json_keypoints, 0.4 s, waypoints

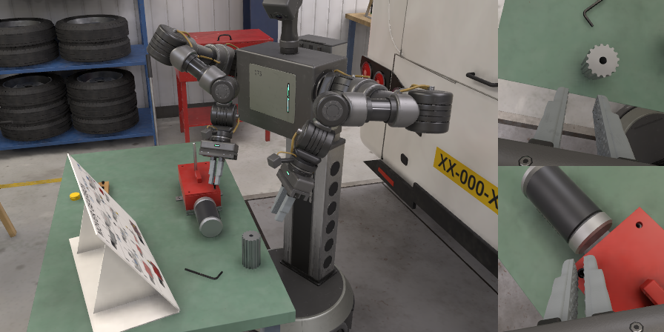R 454 63 943, 45 26 -85, 50 -86 0, 8. L 523 394 1006, 36 -21 -91, -50 -87 0, 27. Base. Camera 1262 1070 1633, -62 -65 -45, -72 69 -1
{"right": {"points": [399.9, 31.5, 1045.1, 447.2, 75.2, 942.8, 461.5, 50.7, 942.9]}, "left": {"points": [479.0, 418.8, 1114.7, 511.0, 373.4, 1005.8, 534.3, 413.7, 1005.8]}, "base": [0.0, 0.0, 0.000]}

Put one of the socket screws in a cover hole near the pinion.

{"right": {"points": [398.9, 32.3, 1042.4, 448.4, 72.5, 940.3, 458.4, 55.2, 940.3]}, "left": {"points": [479.0, 418.9, 1114.7, 511.0, 373.6, 1005.8, 534.3, 413.9, 1005.8]}}
